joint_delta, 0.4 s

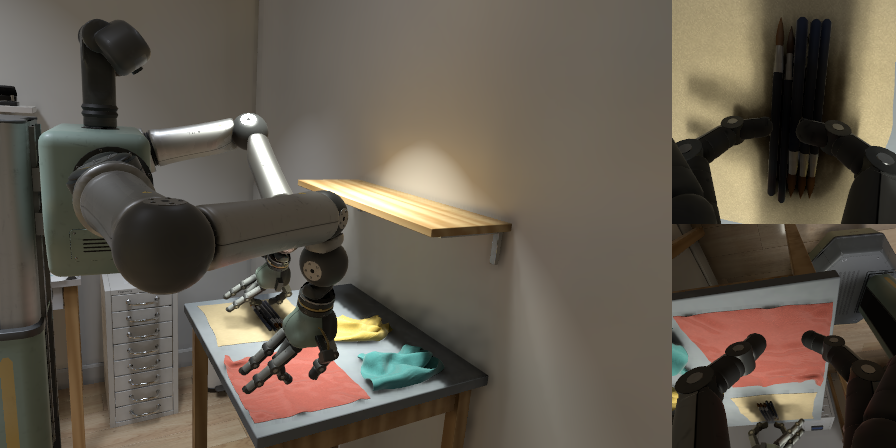R joints 114 87 -115 125 -80 12 -51, 366 -372 108, -1 25 -97, -100 0 1, 30, tips 0 -25 145, 23 103 129, 0 23 147, -23 98 133. L joints 108 -2 -129 100 -73 19 4, 440 104 41, -8 41 -91, 100 2 -8, 18, tips 0 19 129, 23 -103 129, 0 -17 131, -23 -103 129. Torso joints 698. Base. Camera 72 -1086 560, 42 88 -22, 91 -42 7

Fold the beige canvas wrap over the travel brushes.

R500500500500500500499501t500500500i500500500m500500500r500505495 L548653510589558450461500t500500500i500500500m500500500r500500500 B500500500
